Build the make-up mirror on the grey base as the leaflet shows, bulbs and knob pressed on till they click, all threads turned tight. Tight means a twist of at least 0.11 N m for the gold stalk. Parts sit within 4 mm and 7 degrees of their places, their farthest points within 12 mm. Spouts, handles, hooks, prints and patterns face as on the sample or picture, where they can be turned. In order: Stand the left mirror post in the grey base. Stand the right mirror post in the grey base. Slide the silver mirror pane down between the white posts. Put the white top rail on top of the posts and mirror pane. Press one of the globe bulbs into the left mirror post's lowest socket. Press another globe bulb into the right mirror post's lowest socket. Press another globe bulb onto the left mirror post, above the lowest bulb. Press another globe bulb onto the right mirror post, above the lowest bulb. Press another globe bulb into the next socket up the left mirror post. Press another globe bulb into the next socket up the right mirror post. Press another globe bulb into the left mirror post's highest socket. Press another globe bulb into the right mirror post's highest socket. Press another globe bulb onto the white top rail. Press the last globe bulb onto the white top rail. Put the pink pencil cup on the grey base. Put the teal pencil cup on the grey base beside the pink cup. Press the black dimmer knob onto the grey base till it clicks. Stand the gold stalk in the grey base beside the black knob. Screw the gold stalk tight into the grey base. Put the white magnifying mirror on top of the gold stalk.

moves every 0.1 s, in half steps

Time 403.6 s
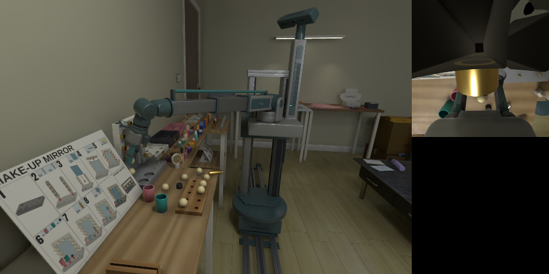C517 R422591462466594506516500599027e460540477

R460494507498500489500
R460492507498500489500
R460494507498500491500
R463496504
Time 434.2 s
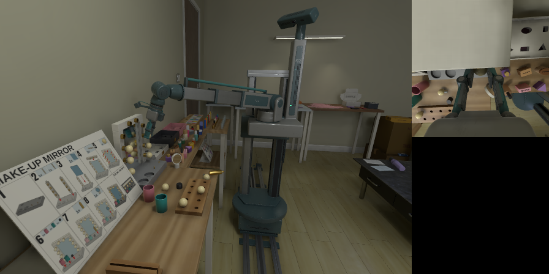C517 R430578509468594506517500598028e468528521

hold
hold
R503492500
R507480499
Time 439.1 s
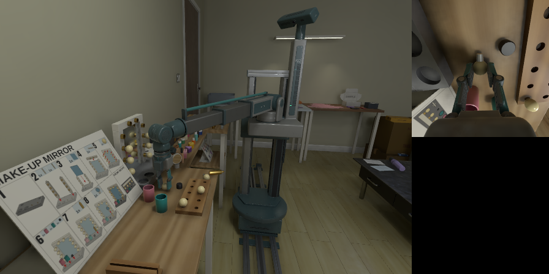C517 R458616455502600505596500472027e473559471

R490440504498480504500
R478428506500458508500
R467424508502436511500
R457418509506416516500
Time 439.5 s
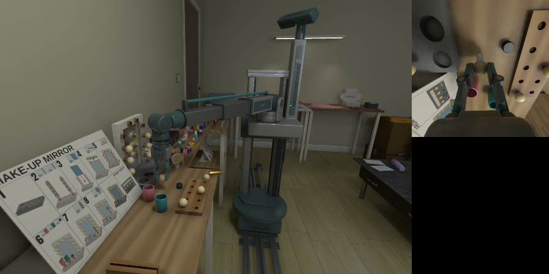C517 R455605456497600505600504492027e473549472

R450408513509404519500
R446402515513396520500
R446400515519392521500
R446400515523390519500
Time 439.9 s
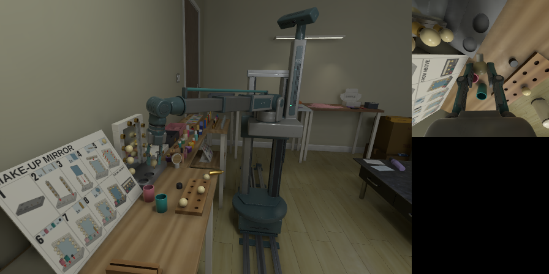C517 R446589458482598505586513549027e473535474

R446400512526392520500
R447406513529400520500
R451414512529410517500
R456430511526426514500
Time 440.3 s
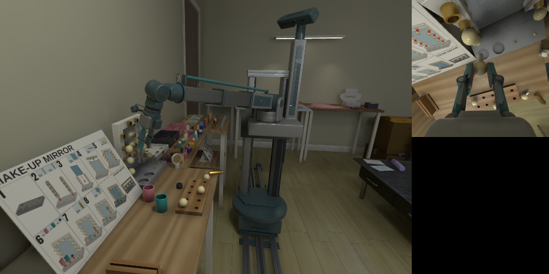C517 R437573460468595506541508591027e472523475

R457446509522444512500
R459468508514464509500
R463482507507482505500
R474492505
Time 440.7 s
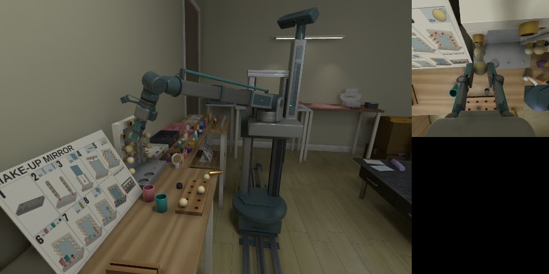C517 R430566462462592506516500599027e469518476

hold
hold
hold
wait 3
R501502499
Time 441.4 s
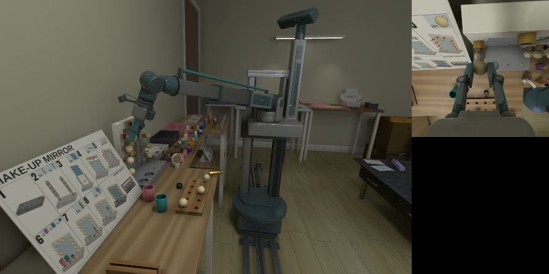C517 R429565462462592506515500599027e467517477

hold
hold
hold
R497498500500500497500
R494496500500500494500
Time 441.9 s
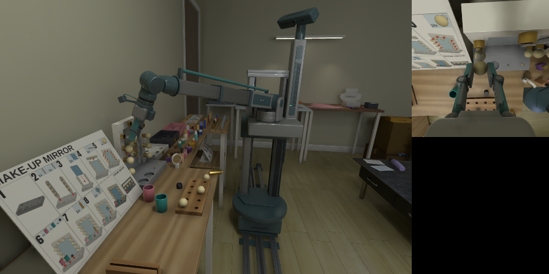C517 R429565462462592506515500599027e467517477

R489496500
R486498502
R484500504
R481500503499500499500
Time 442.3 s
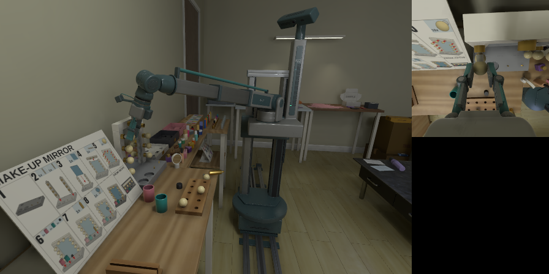C517 R426565462464593506515500599027e464516477

R479498503499500496500
R474498505
R467496506499500493500
R460494507499500490500
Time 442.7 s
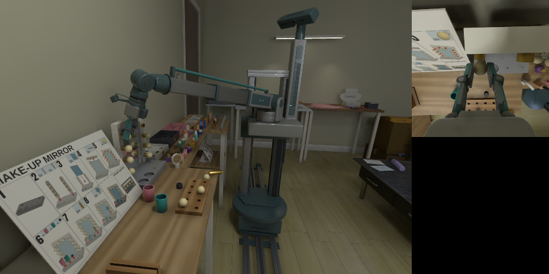C517 R422565463467594505515500599027e459516477

R454492506499500487500
R452494506498500486500
R454494506
R453496508497500494500
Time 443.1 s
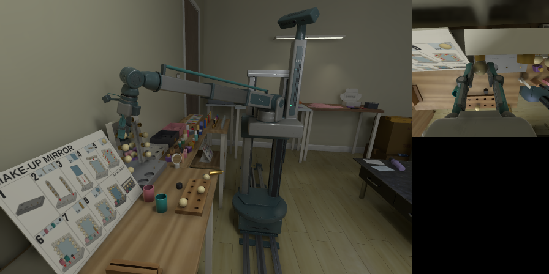C517 R417564463476597504515499599027e449513478

R459496505
R464498503
R474498502501500510500
R489502500501502516500
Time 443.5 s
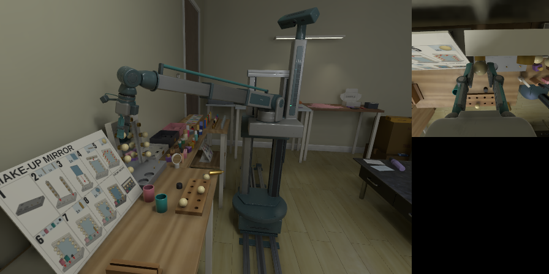C517 R417564463478597504515499599027e446513478

R507504499502502520500
R524506497502502523500
R533508497503502521500
R534508496502502517500
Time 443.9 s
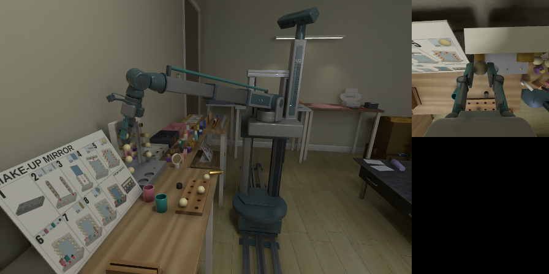C517 R420564463467594505516500599027e455515478

R524506497
R514502498501500504500
hold
hold
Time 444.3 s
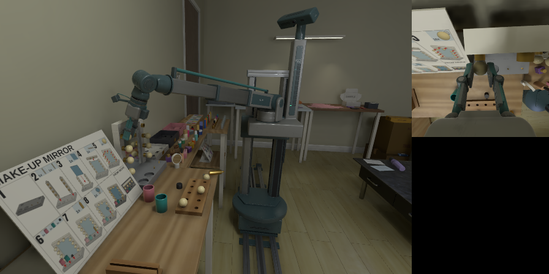C517 R423565463464593506516500599027e461516477

R500500500
hold
R500500500500500500510
R500500500500500500508
hold
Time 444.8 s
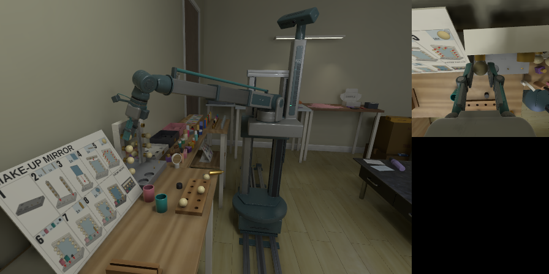C517 R423565462464593506516500599032e461517477

hold
hold
hold
R503492500
R507482499
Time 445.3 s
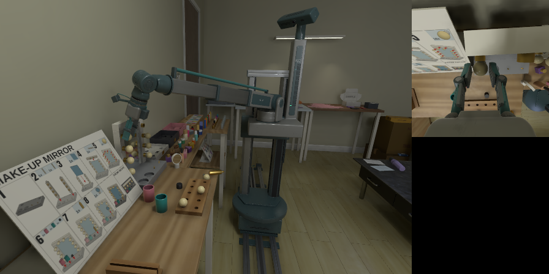C517 R423565462464593506516500599035e461516477

R517470498500498500500
R529464496500494497500
R544476492500486497500
R559502487499476496500
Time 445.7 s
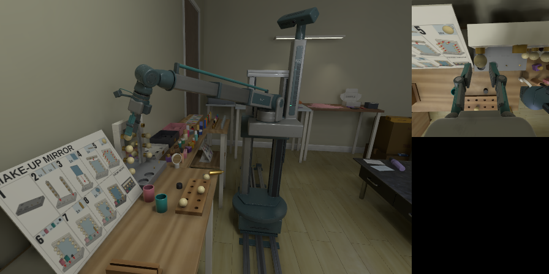C517 R427560462465593505513500599035e464511477

R579534482499462496500
R597558479497448494500
R614574477497440494504
R626582474496434496500
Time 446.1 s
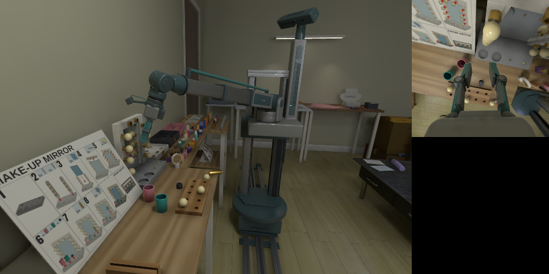C517 R442567459467594494486501599035e477518480

R633586473496430498500
R634586472493430501500
R633586473493430504500
R633584473493430507500
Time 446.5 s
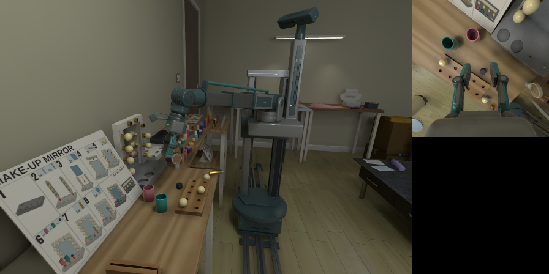C517 R465582454473594479447504585039e496532485

R631584475493432510500
R629582474491434511500
R617576477490440512500
R599564480491448511500
